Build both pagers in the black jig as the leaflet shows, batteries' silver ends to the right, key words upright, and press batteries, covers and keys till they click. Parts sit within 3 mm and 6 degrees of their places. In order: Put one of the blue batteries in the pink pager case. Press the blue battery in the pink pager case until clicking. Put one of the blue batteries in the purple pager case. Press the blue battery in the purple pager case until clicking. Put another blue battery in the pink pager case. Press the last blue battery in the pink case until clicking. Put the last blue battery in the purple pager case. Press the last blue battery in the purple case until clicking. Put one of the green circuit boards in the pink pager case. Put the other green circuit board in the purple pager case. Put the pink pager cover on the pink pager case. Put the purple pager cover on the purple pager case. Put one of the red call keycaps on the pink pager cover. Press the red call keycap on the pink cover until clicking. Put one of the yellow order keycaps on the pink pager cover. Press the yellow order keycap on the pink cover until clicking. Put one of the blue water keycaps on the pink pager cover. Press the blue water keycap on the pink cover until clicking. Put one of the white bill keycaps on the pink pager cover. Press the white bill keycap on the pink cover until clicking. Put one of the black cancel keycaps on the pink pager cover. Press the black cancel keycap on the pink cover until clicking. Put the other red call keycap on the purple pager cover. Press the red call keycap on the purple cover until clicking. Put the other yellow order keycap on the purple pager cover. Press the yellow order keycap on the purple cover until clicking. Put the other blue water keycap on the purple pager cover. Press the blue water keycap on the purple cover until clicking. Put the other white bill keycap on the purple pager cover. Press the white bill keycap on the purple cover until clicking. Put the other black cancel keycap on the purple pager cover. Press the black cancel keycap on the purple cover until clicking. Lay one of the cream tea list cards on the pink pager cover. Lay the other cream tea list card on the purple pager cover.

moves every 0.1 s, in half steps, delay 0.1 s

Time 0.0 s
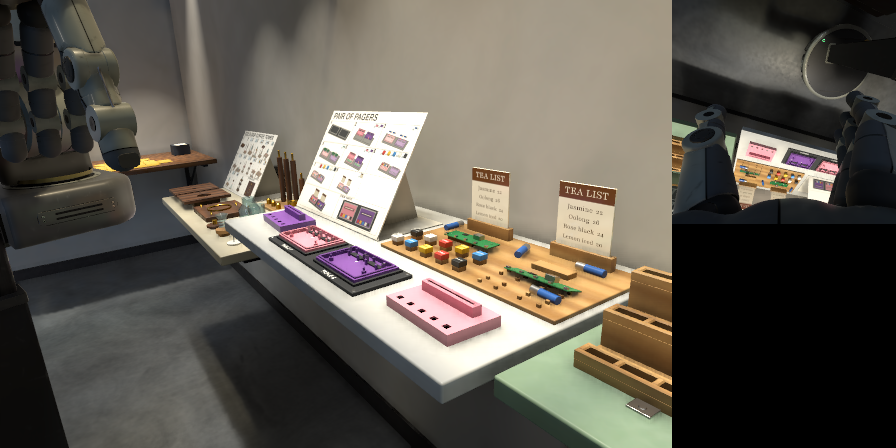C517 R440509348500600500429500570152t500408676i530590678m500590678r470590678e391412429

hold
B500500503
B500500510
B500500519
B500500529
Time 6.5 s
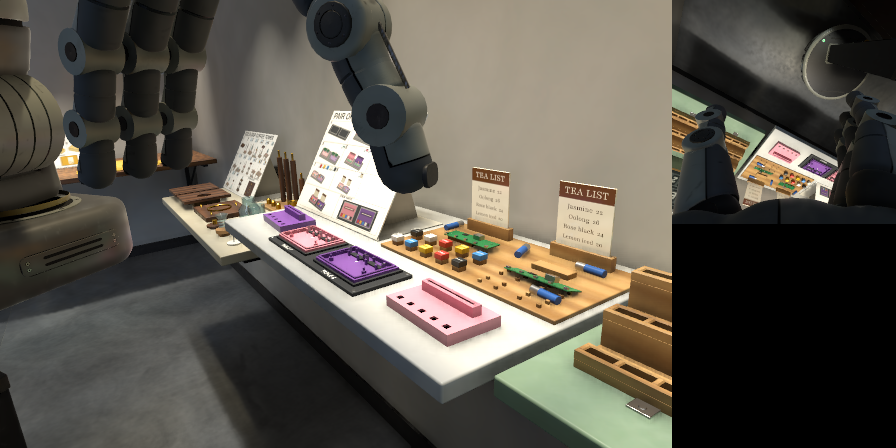C517 R482509309500600500415500553152t500408676i530590678m500590678r470590678e416412377

B517499436
B515499441
R501500502 B513499447
B512499454
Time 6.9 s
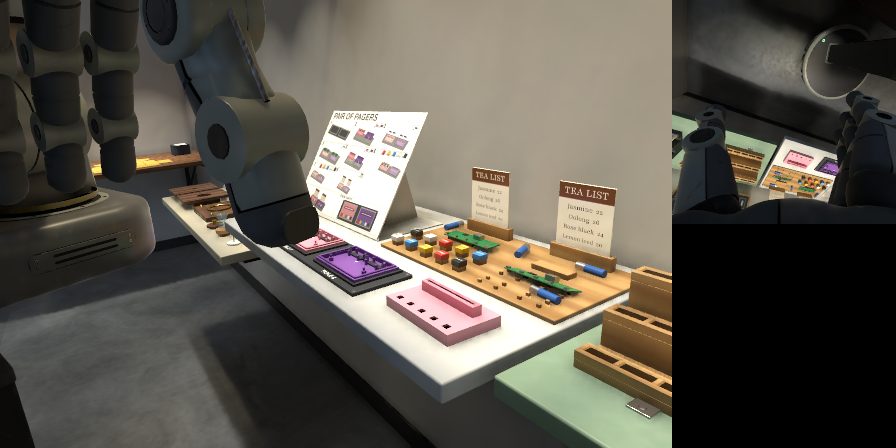C517 R472509298500600500427500568152t500408676i530590678m500590678r470590678e420412377

B510499462
B508499470
R500500500 B505499479
R500500500 B503499488
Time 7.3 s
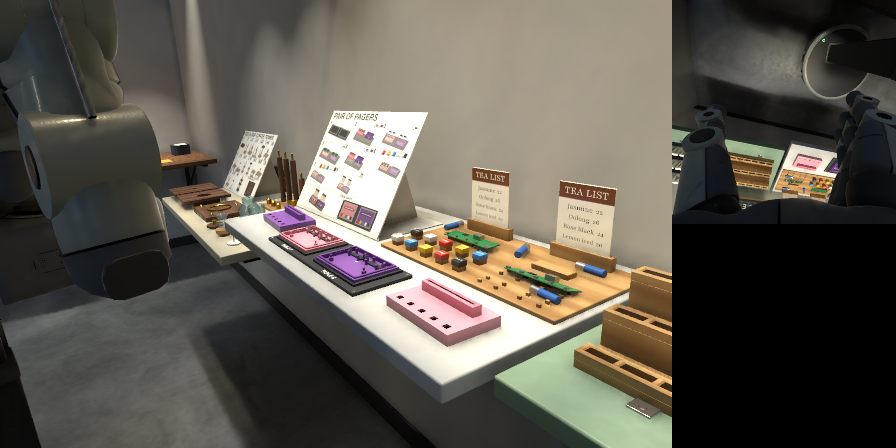C517 R466509293500600500434500575152t500408676i530590678m500590678r470590678e423412377

R502500501
hold
hold
hold
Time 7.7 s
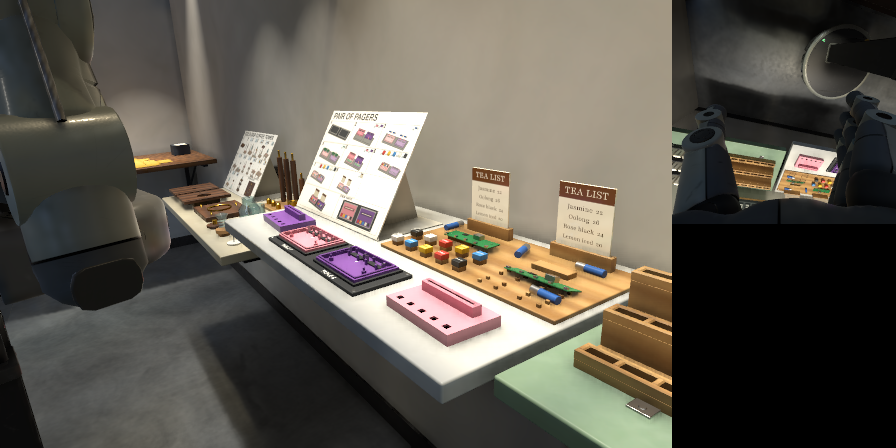C517 R465509292500600500435500576152t500408676i530590678m500590678r470590678e423412377

Ri500502499r500502499 B500500500
Ri500509496r500509496
Ri500517491r500517491
Ri500523488r500523488
Ri500520488r500520488
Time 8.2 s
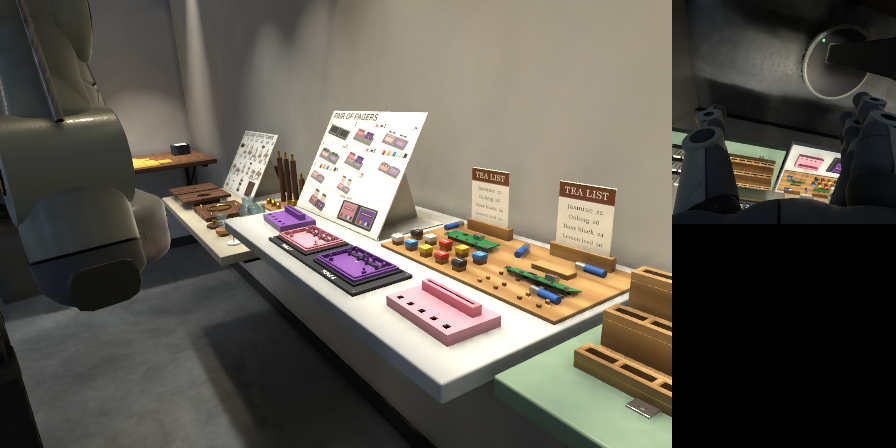C517 R465509292500600500435500576152t500408676i530601673m500590678r470601673e423412377

Ri500516489r500516489
Ri500511491r500511491
Ri500510491r500510491
hold
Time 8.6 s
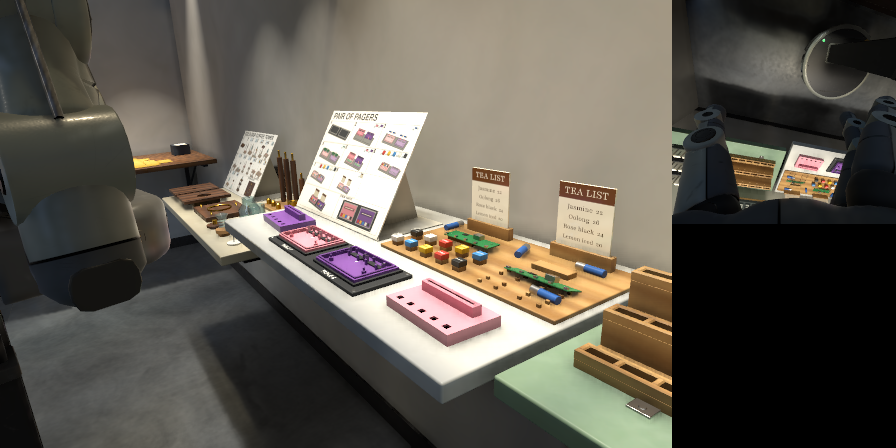C517 R465509292500600500435500576152t500407676i530619662m500590678r470619662e423412377

R507500510500496500500t500507500i500504496m500494500r500504496
R524500533500484500500t500512500i500503497m500488500r500503497
R539500556501472502500t500511500
R552500574501462504500t500510499m500490499
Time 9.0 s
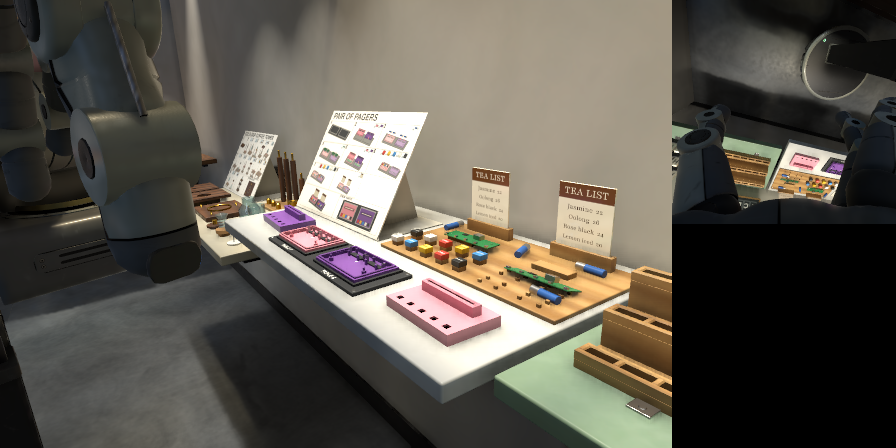C517 R469509297500600500429500571143t500416677i530621660m500581679r470621660e422412378

R561500584501458504500t500508499m500490499
R563500588501456502500t500507500m500489500
R562498586501456502500t500506500m500488500
R560500587501458502500t500507500m500487500
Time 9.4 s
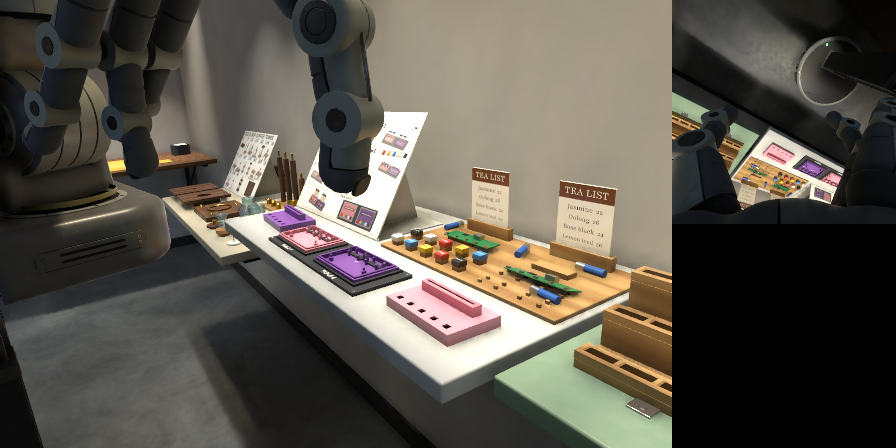C517 R482509315498600500410498545121t500425676i530621660m500569678r470621660e419411384

R562500586501458502500t500507500m500488500
R562500586499456502500t500508499m500488500
R562500586499456502500t500508499m500488500
R562502586501458502500t500509500m500488497
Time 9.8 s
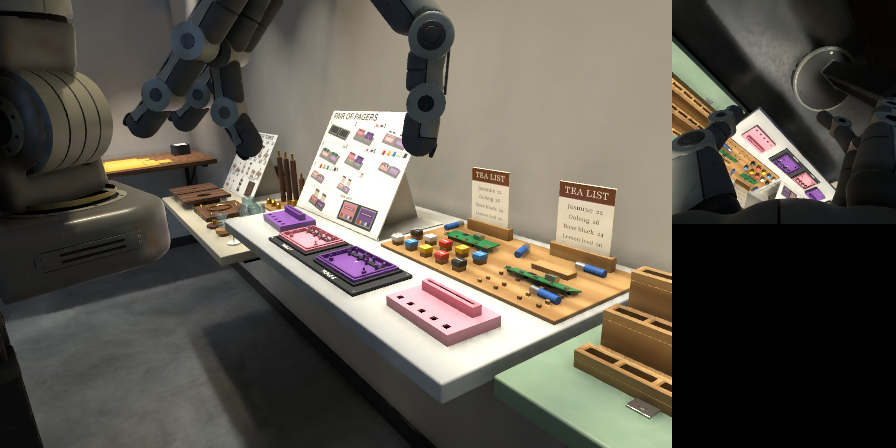C517 R495509334496600497401496513099t500433676i530621660m500555678r470621660e419410387

R562502586501458502500t500509500m500488492
R560504587499456502500t500510500m500488486
R560508587499456502500t500510500m500488485
R562514586500458500500t500510500m500489490
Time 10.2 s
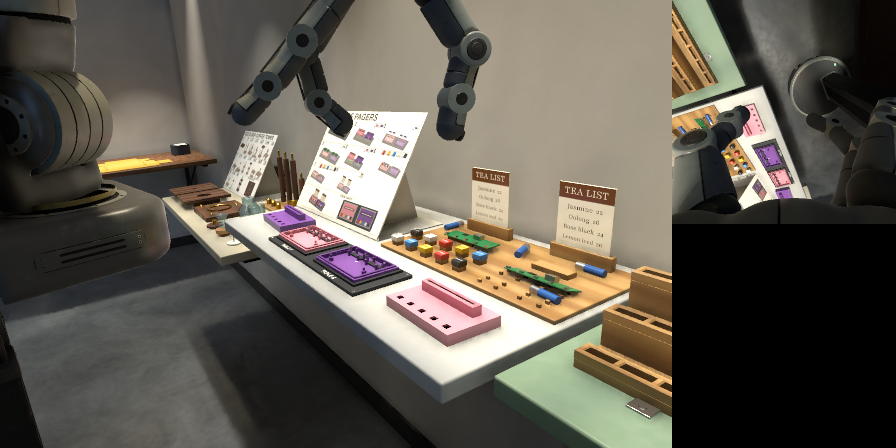C517 R509510353495600495402494480073t500442676i530621660m500538668r470621660e423411389

R562518586500458500500t500511496m500490495
R560522585498458501500t500512490m500490498
R559528583498458501500t500512485m500494499
R559532583498458501500t500512485m500495500e545514506
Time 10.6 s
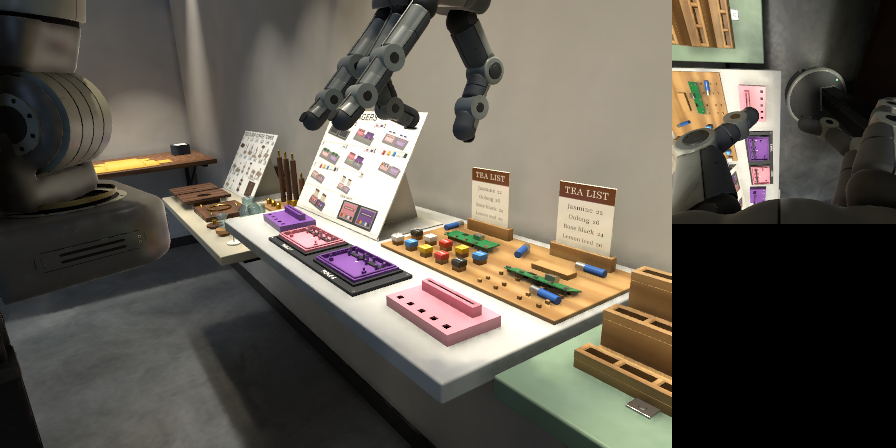C517 R522514372495600492414492449047t500456671i530621660m500526660r470621660e432413391

R557536582498460501500t500510490m500497500
R555538578499460498500t500508495
R556542580499460498500t500506499
R553548576498462499500t500505500
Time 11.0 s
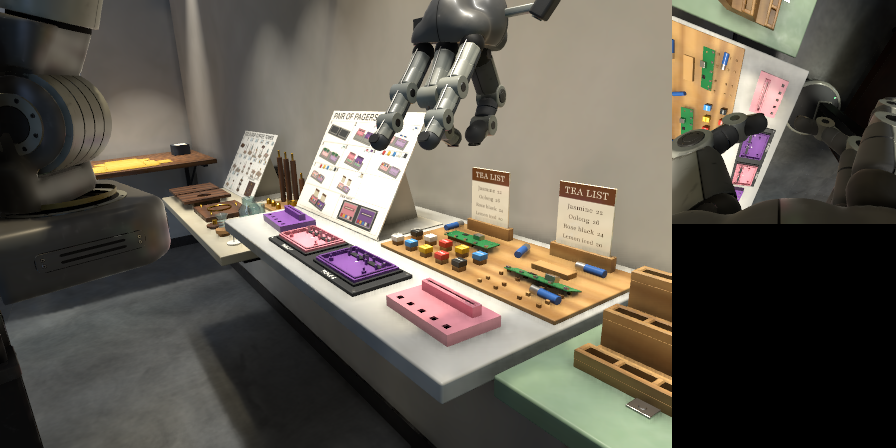C517 R535523390498599489434490425032t500468657i530621660m500523660r470621660e443417394

R552552574498462499500t500506501
R554552574499462498500t500504500i500503497m500497499r500503497
R552552574499464498500t500501500i500504496m500499500r500504496
R552554573499464498500t500502499i500503497m500496498r500503497
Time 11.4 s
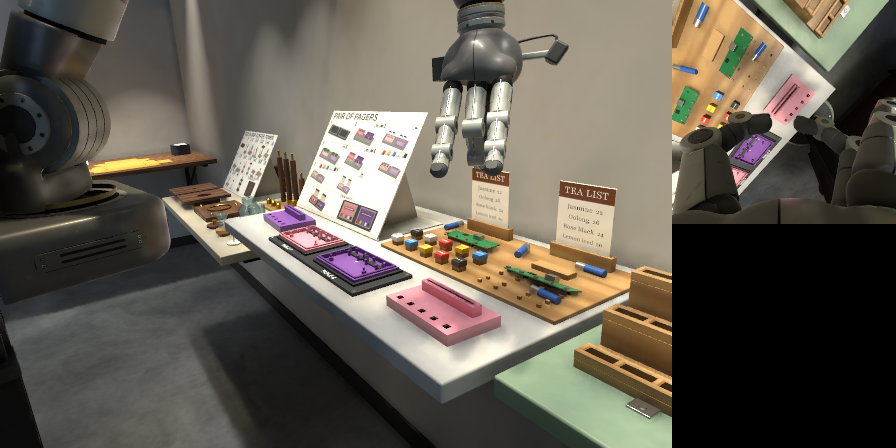C517 R547534407501599487459489410025t500473658i530620661m500522660r470620661e456423399

R552554573499462496500t500502500i500503497m500501500r500503497e555540518
R552552574499462496500
R552552573499462496500i500503497r500503497
R554552574499462496500i500503497r500503497
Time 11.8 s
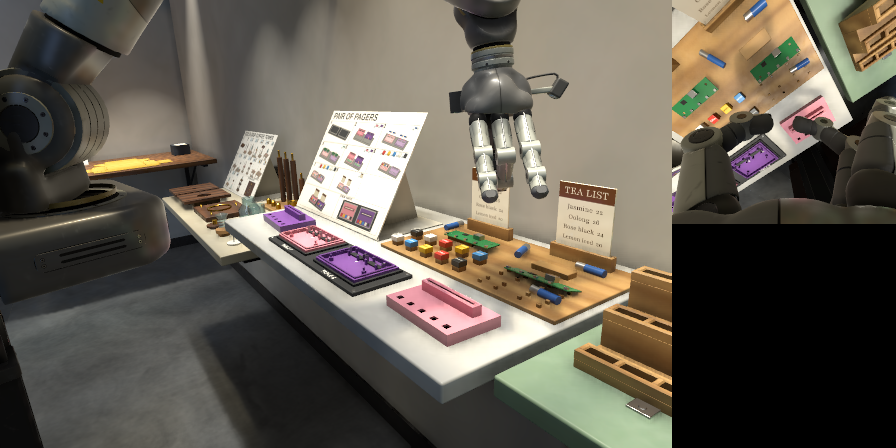C517 R558546423505599487486488402023t500475658i530619662m500521659r470619662e469433404

R554552572497464497500i500503497r500503497
R551554569497464497500i500507494r500507494
R548554567499464496500
R545554562501468498500i500507494r500507494
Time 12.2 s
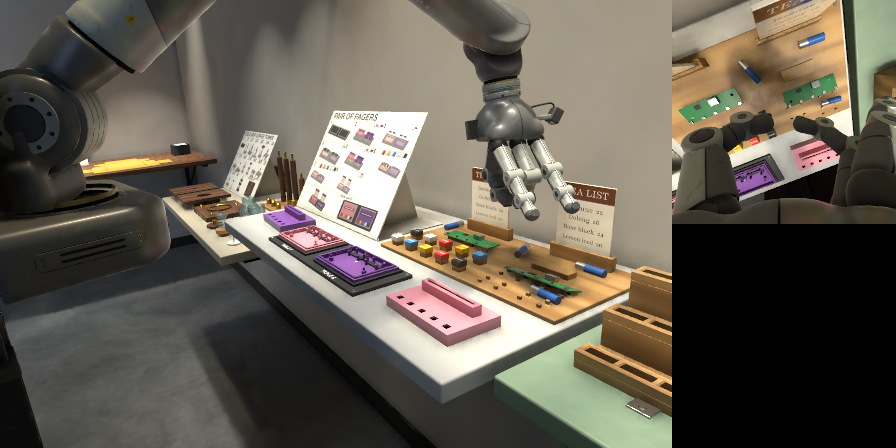C517 R569557440510599487514486402024t500475658i530619662m500522660r470619662e480445412

R542554553501472498500e537560519
R535556542499478496500e532556516
R525552528499484496500
R513542517
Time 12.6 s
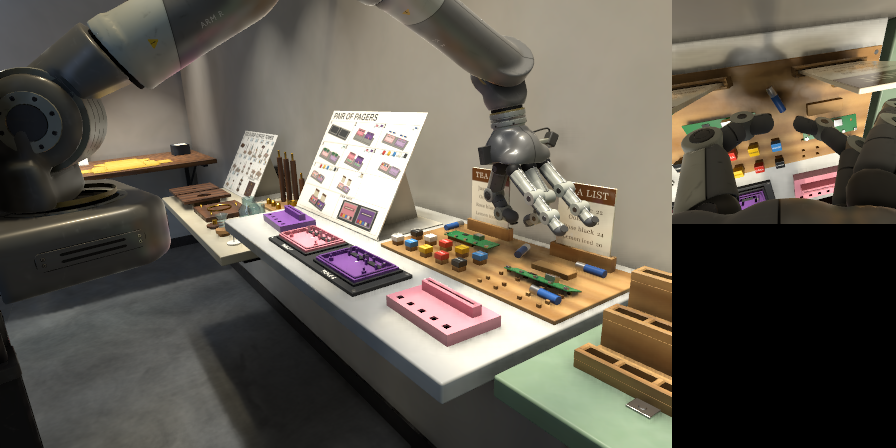C517 R577570451513598489533485407024t500475658i530625657m500522660r470625657e488459417

R507528504501498498500
R504514499
hold
hold
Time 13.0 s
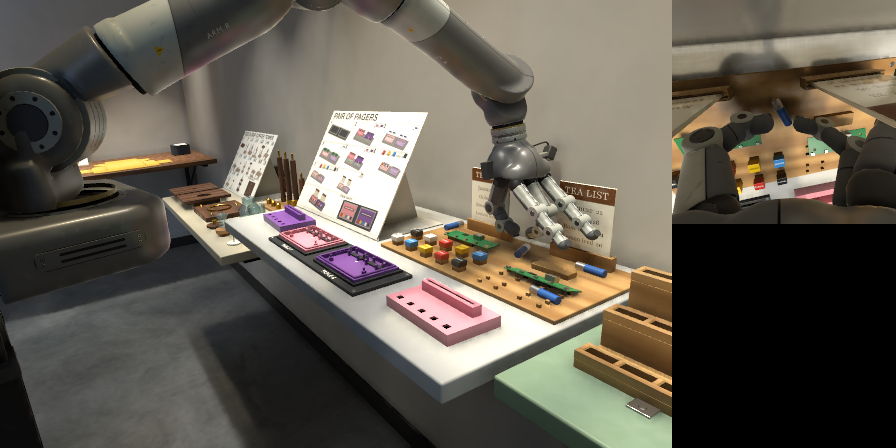C517 R579575452514598489535485408024t500475658i530625657m500522660r470625657e490464419

hold
R499516498
R499532496
R499532498
R500520500
